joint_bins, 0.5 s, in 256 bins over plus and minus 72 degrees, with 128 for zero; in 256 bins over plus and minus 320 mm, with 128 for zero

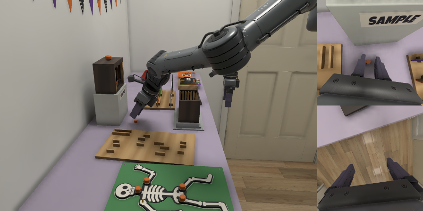R joints 71 4 -108 82 -68 -16 -47, 391 27 23, 0 1 -100, 57 -82 -1, 94. L joints 24 54 -38 81 -38 -41 -82, 566 479 42, 48 22 -85, 41 -91 0, 28. Torso joints 574. Base. Camera -149 1039 441, 66 -65 -37, -70 -71 -1

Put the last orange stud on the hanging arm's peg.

128 128 128 128 128 128 128 255 128 127 126 126 131 129 126 76 128 128 128 128
